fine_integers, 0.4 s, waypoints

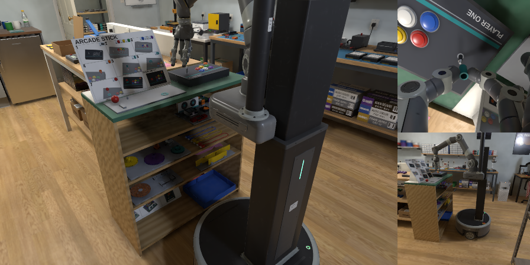R 643 -52 1005, 0 1 -100, -57 82 1, 9, tips 0 -17 175, 30 94 176, 0 15 178, -30 95 176. Base. Camera -544 697 1335, 72 -50 -49, -58 -82 -2
64301,-5211,100456,-9355,29989,153,871,0,-1745,17539,3034,9429,17642,0,1457,17779,-3034,9510,17628,0,0,0

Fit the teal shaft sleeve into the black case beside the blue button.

64474,-5904,100144,-9329,29963,39,0,0,-1546,17440,3034,10229,17242,0,1160,17681,-3034,10209,17228,11,0,0
